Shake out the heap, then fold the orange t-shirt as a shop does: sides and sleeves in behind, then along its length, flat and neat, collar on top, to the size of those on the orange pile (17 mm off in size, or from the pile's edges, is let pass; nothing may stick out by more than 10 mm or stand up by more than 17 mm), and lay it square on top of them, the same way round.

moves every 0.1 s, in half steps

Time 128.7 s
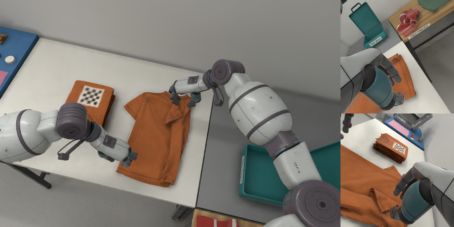C561 R529716381498600501405498531031t521532653i530584655m506584654e598657273 L468726323500600500402500521027t521466653i530419654m506418654e339696303

R501516497504500513500t500497500i500503500m500503500
R503520497505500515500t500499500i500501500m500501500
R503524497505500517500t500497500i500503500m500503500
R501526497506500519500t500499500i500500499m501500500
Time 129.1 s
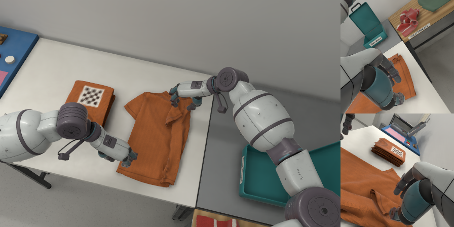C561 R529720380489599504406488531035t521531653i530586655m506586654e601663270 L468726323500600500402500521027t521466653i530419654m506418654e339696303

R503528497507500521500t500496500i500503500m500503500
R501528496507500521500t500499500i500501500m500501500
R501528496506500519500t500496500i500504500m500504500
R499526498505500517500t500499500i500501500m500501500
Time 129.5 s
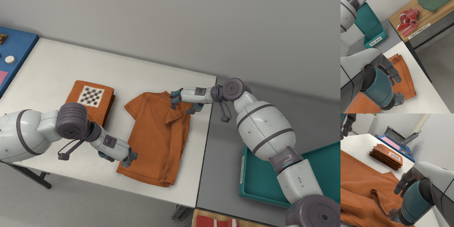C561 R528726380473596509409471529041t521527653i530589654m506589654e604670266 L468726323500600500402500521027t521466653i530419654m506418654e339696303

R499526498504500511500t500497500i500503500m500503500
R500524500502500508500t500496500i500504500m500504500
R497520499502500506500
R497520499
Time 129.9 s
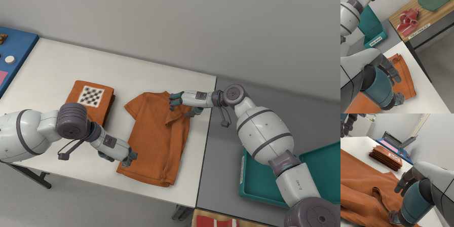C561 R528731380467594511411466529049t521524653i530593654m506593655e605674265 L468726323500600500402500521027t521466653i530419654m506418654e339696303

R498520501
R498518501
R496516501
R496512501
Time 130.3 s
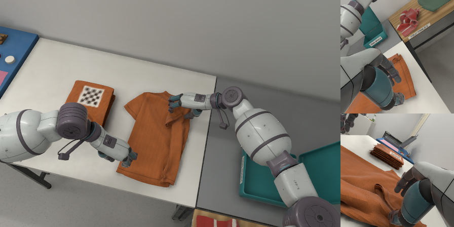C561 R527735380467594511411466529050t521523653i530593654m506593655e605675265 L468726323500600500402500521027t521466653i530419654m506418654e339696303

R494506502
R492502502
R486500502
R482500503
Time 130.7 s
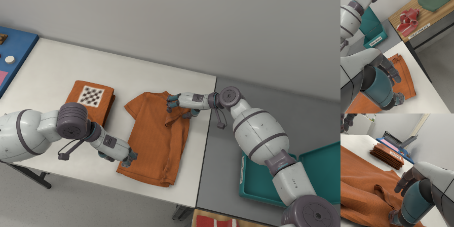C561 R525735380467594511411466529050t521523653i530593654m506593655e604676266 L468726323500600500402500521027t521466653i530419654m506418654e339696303

R479500507
R477500507
R475498508
R477498507
